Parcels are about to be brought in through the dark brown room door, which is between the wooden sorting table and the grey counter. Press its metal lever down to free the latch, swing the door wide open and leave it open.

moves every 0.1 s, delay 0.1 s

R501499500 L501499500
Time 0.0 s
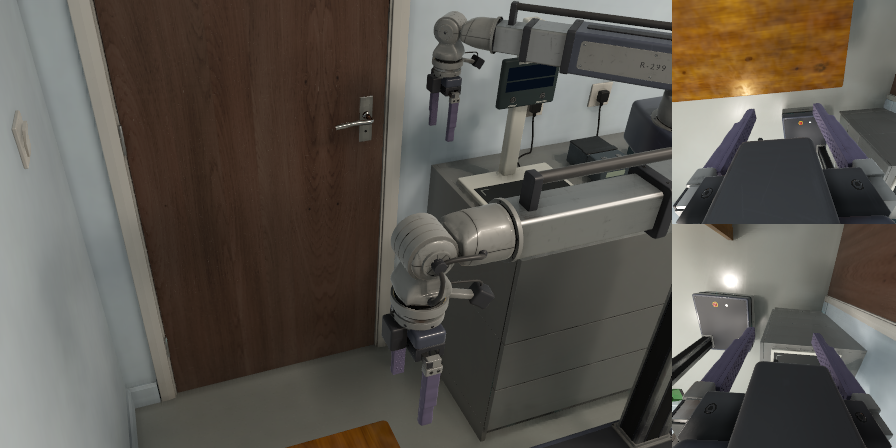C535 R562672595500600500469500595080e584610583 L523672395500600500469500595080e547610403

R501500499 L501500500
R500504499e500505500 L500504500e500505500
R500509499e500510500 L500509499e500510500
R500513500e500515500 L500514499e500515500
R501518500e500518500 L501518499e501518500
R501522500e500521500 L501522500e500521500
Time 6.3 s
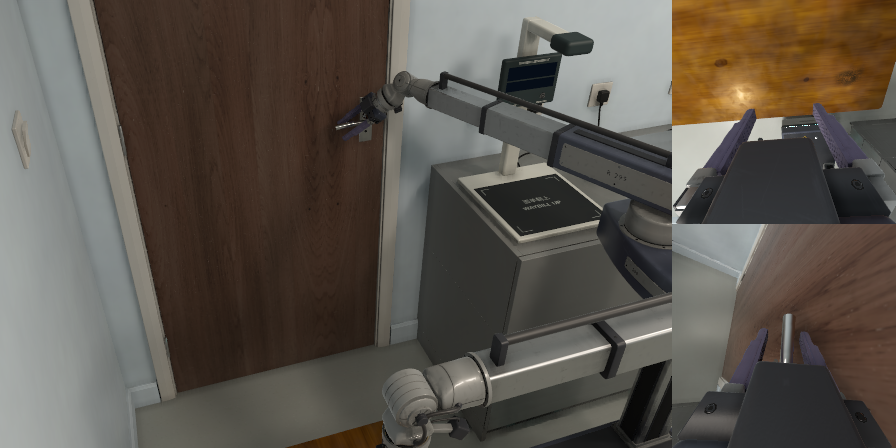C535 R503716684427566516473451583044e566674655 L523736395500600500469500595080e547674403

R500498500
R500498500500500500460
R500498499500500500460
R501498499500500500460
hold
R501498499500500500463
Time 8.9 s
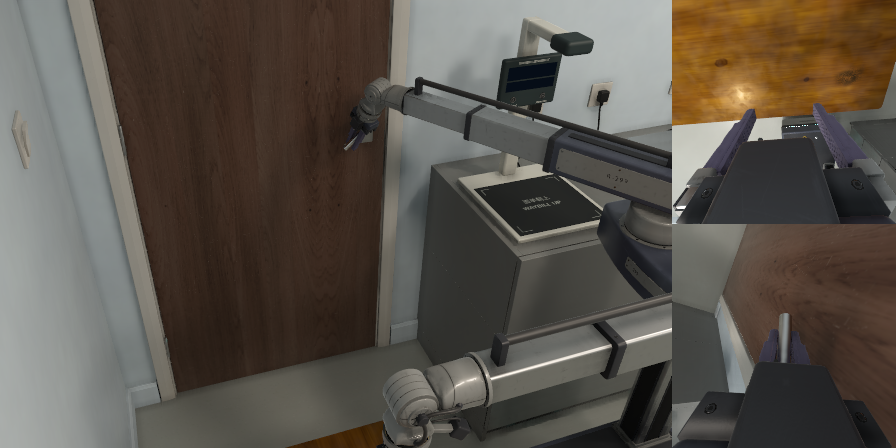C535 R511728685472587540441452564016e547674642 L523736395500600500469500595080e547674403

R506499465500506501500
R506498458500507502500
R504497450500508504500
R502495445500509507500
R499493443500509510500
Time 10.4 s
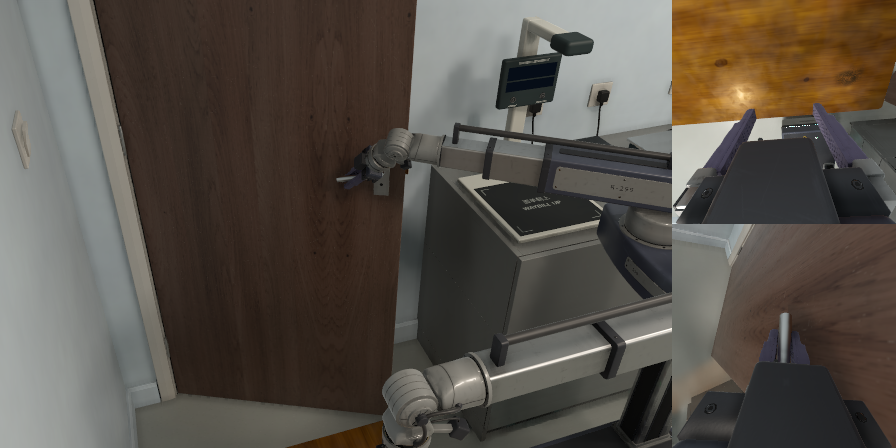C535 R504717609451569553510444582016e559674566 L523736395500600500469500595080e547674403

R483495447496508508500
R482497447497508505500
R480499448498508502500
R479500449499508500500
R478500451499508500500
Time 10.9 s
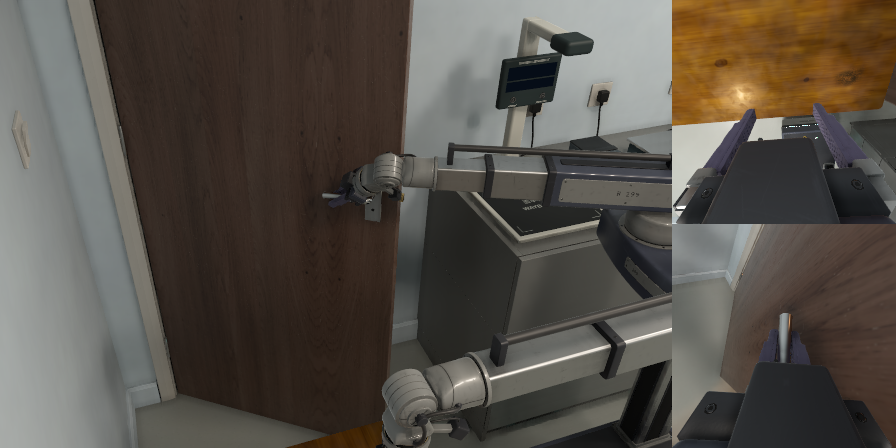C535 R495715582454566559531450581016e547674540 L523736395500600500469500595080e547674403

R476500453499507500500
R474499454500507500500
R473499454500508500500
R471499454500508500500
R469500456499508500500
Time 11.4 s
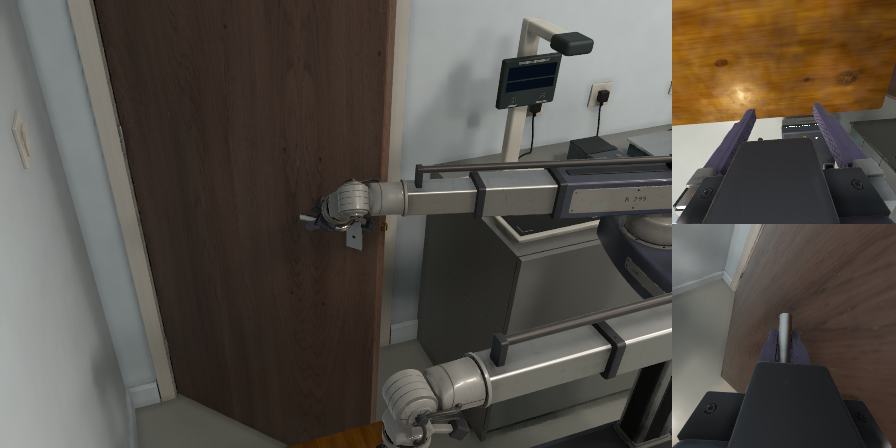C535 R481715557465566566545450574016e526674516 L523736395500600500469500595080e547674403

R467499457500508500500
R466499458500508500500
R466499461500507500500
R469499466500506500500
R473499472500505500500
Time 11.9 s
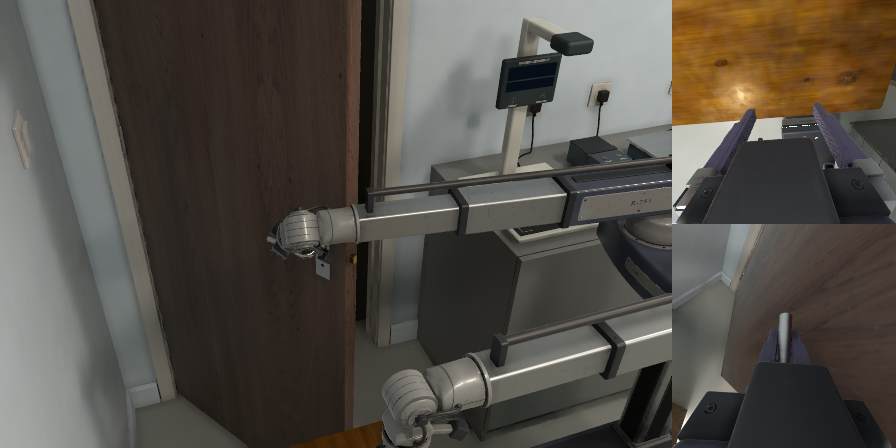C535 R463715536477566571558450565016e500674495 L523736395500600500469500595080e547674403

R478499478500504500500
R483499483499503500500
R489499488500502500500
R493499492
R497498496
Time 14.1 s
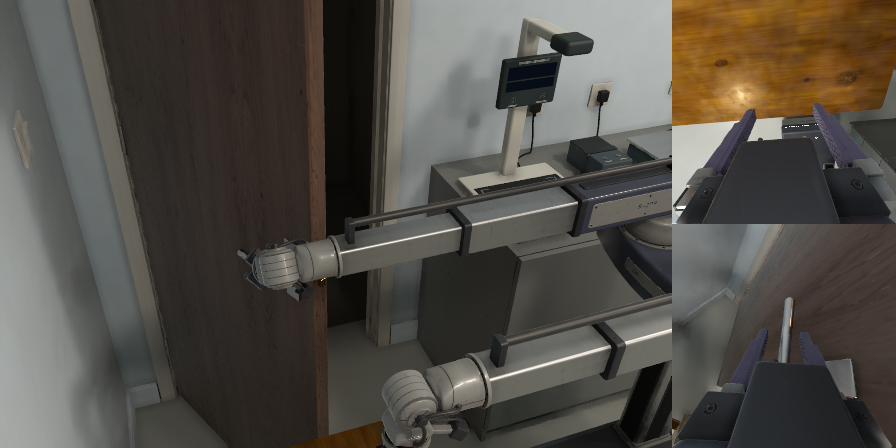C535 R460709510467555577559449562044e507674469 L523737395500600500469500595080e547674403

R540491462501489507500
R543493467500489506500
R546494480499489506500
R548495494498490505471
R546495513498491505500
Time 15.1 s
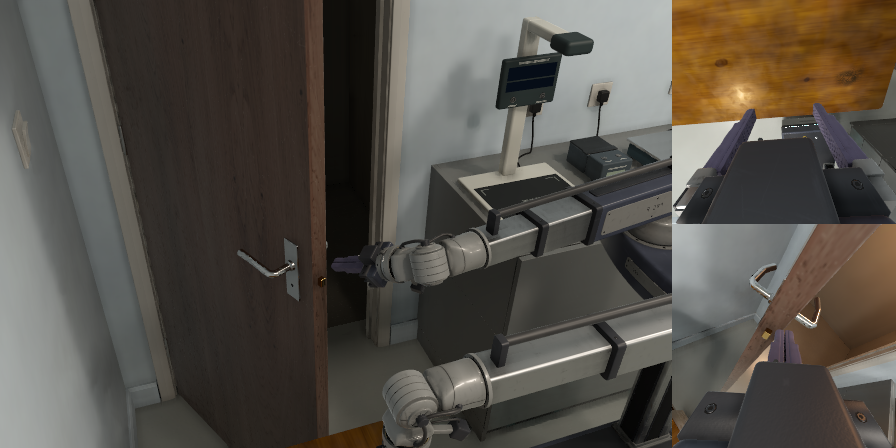C535 R499703508433546559544460581000e564674482 L523736395500600500469500595080e547674402

R482491537499490506500
R473492522499491506500
R471494507499492504500
R476495496499494503500
R482497489499496502500
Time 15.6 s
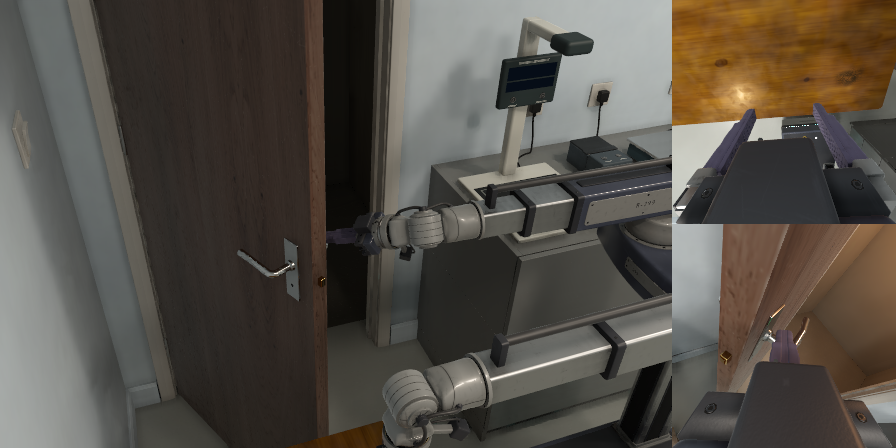C535 R489699524420540544532466589000e562674503 L523736395500600500469500595080e547674403

R485498486499497501500
R482499482499497501500
R480499480498497501500
R477499477498497501500
R474499475499496501500
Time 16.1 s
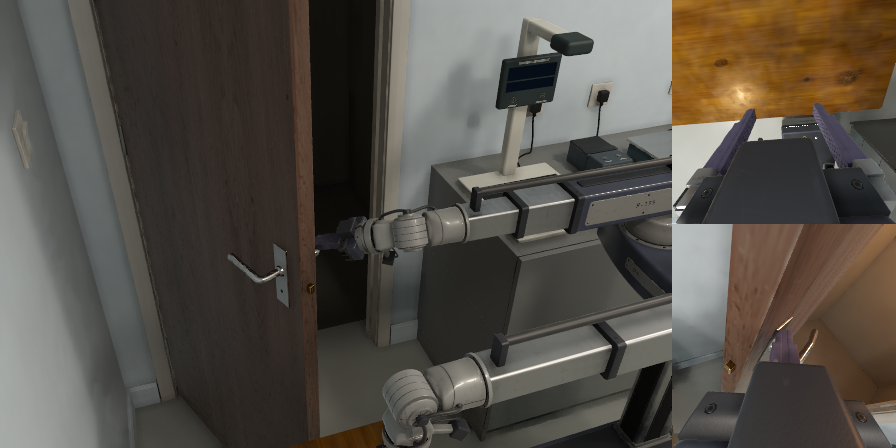C535 R480699517417540539528469591000e556674499 L523736395500600500469500595080e547674403

R471498472499496501500
R469498471498496501500
R467499471498496501500
R467499472499497501500
R467499473499497501500
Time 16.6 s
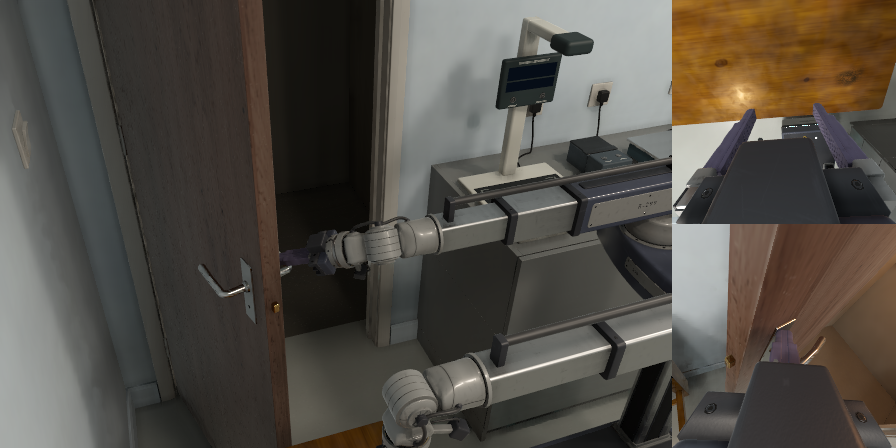C535 R464699502414540532522471593000e542674490 L523736395500600500469500595080e547674403

R466498474499497501500
R465498476499497501500
R464498477499497501500
R466499479499497500500
R469499481499498500500
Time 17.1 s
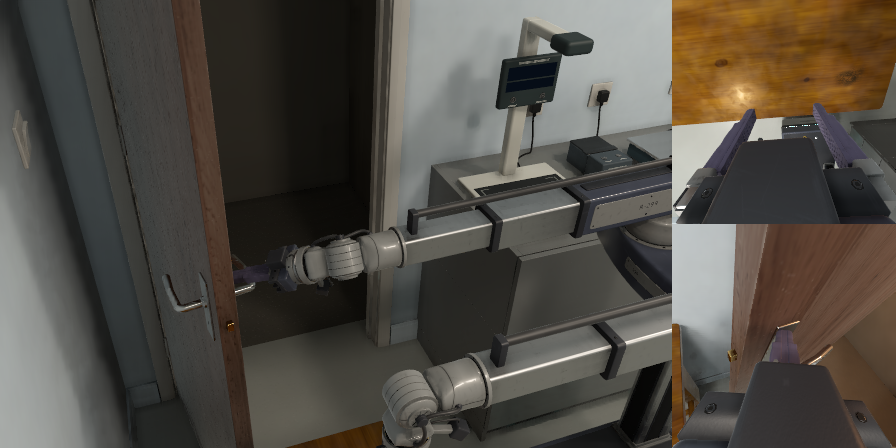C535 R443699488412539527517474595000e520674479 L523736395500600500469500595080e547674403

R472498484499498501500
R474498486499498501500
R478498489
R481498490499499500500
R485498492
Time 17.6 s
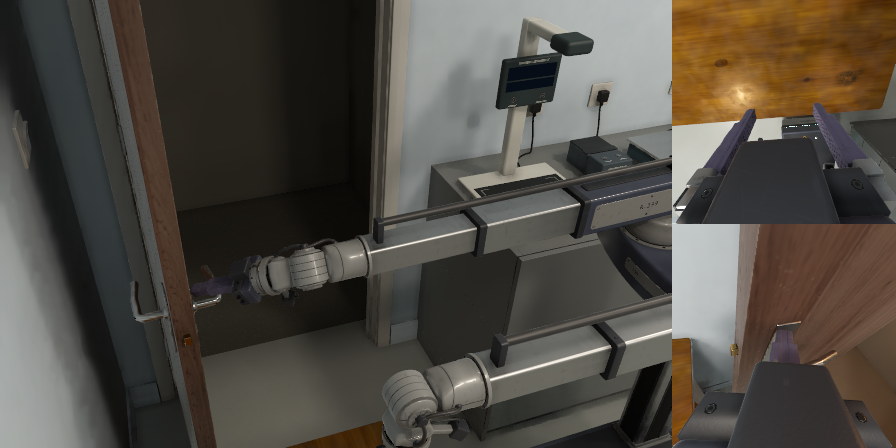C535 R429699480411539524515475596000e507674473 L523736395500600500469500595080e547674403

R488498494
R492498496500499500500
R495498497
R498498499
R500498500
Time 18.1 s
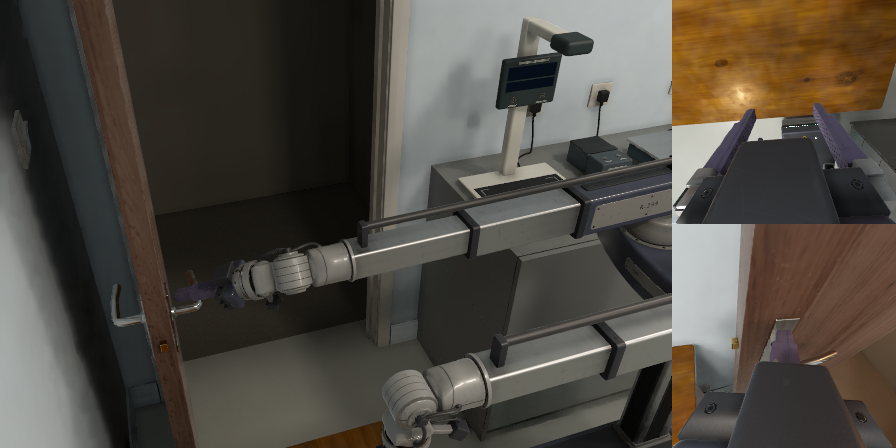C535 R424699477411540523513475596000e503674472 L523736395500600500469500595080e547674403

hold
hold
hold
R514498505499500500540
R529498510499500500540
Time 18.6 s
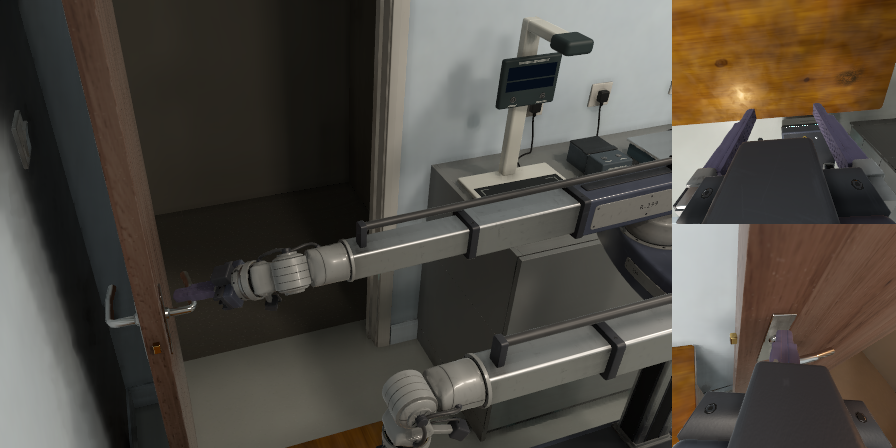C535 R424699477411540522513475596000e505674472 L523736395500600500469500595080e547674403

R543498516500500500540
R551498518500500500540
R554498519500500500540
R553498519500500500540
R543499516500500500540
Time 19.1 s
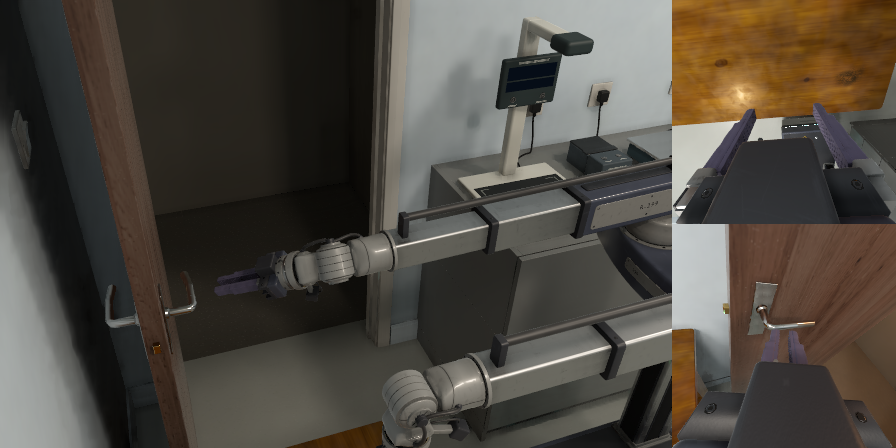C535 R448699486411539522513476596021e530674482 L523736395500600500469500595080e547674403

R531499511500500500540
R517499506500500500540
R506499502500500500537
hold
hold
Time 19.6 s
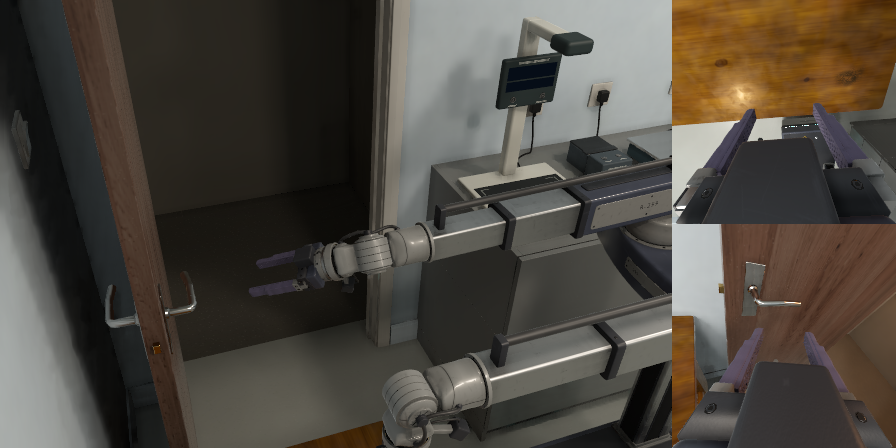C535 R459699490411540522513476596066e538674485 L523736395500600500469500595080e547674403

hold
hold
R502498500
hold
hold
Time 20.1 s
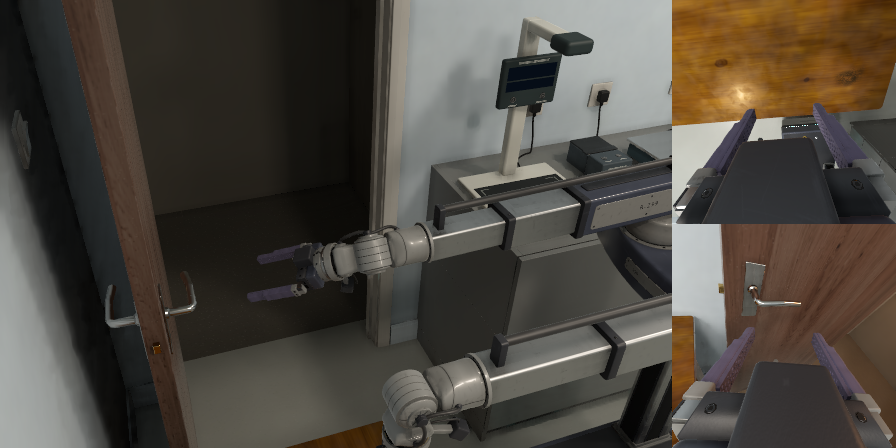C535 R459699490411539522513476596080e538674485 L523736395500600500469500595080e547674403

hold
hold
hold
hold
hold
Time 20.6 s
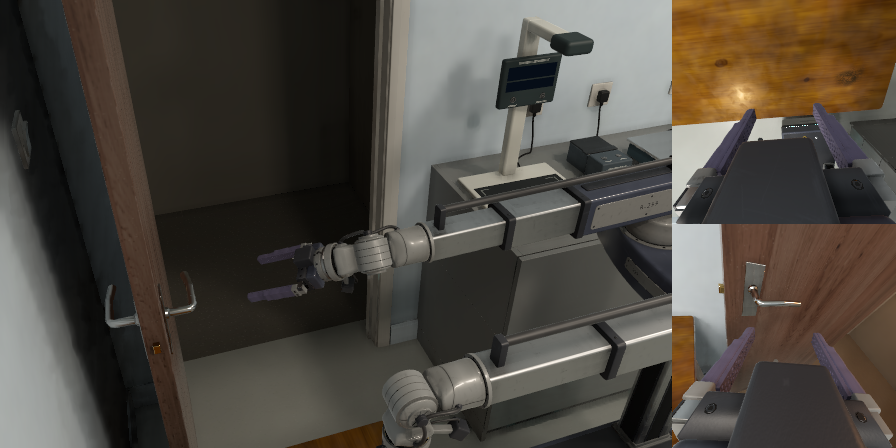C535 R459699490411539522513476596080e539674485 L523736395500600500469500595080e547674403

hold
hold
hold
hold
hold
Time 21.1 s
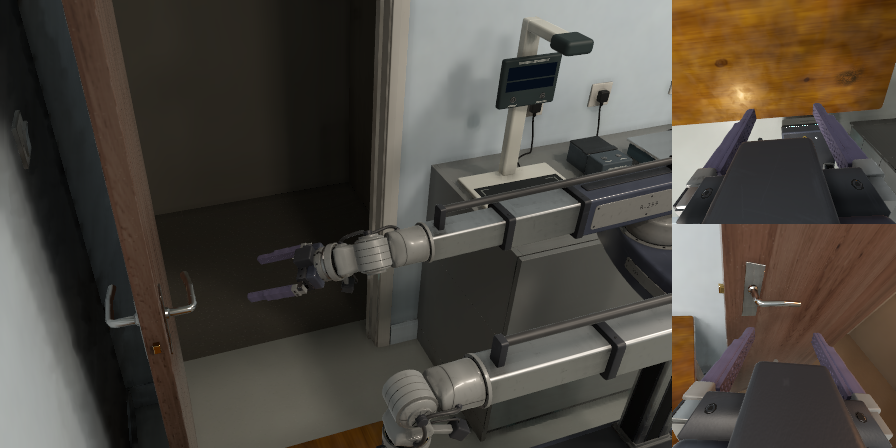C535 R459699490411539522513476596080e539674485 L523736395500600500469500595080e547674403

done
